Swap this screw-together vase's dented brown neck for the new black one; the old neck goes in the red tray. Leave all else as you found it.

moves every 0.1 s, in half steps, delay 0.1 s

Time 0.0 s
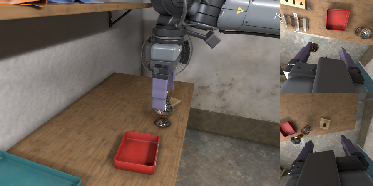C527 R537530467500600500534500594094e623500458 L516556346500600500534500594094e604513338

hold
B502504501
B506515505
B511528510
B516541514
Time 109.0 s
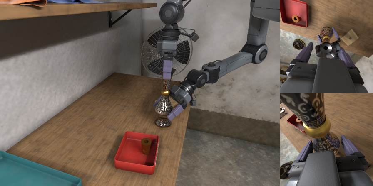C527 R526610413428558462453500588094e645559472 L529567415500600500518500598094e524441365

hold
R502498500 L498498498
R511488506 L500492498
R524476513 L500482500
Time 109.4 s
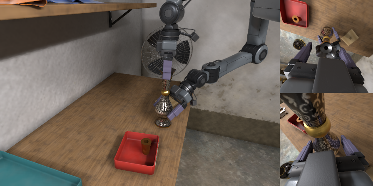C527 R527609413428557461453500588094e646559473 L529566414500600500519500598094e524441364

R540462523 L500472502
R551450528 L500464500
R553446528 L502460500
R549448527 L500462500
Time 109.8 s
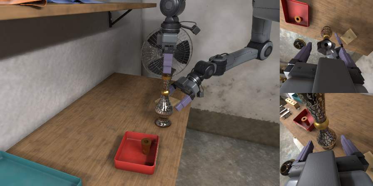C527 R537599419428558461453500588094e657554480 L529559415500600500519500598094e526435361

R538460523 L498472500
R526474514 L500482500
R513486505 L500490500
R504496501
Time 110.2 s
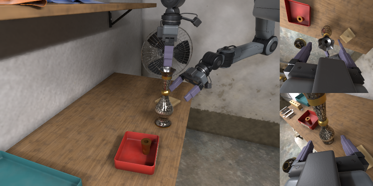C527 R544592422428558462453500588094e663551484 L529554415500600500519500598094e527432360

hold
L500500500
hold
hold
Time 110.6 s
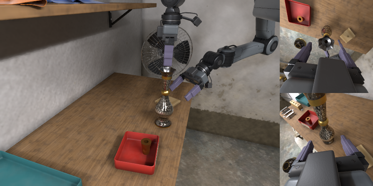C527 R544592422428558462453500588094e663551484 L529554415500600500519500598094e527432360

hold
hold
hold
hold
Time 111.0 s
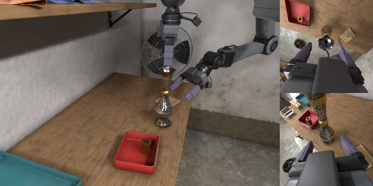C527 R544592422428558461453500588094e663551484 L529554415500600500519500598094e527432360

hold
hold
hold
hold
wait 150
done
